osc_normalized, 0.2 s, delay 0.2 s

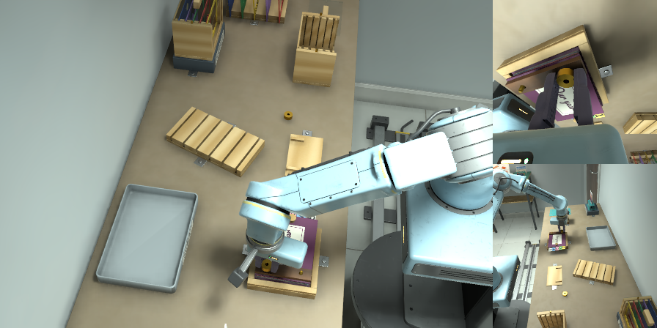R 492 322 866, 0 0 -100, 98 -19 0, 20. Camera 474 866 1859, 7 -62 -78, -99 -14 3

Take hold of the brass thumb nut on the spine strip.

[-0.020, -0.015, -0.001, 0.000, 0.001, -0.667, 1.00]
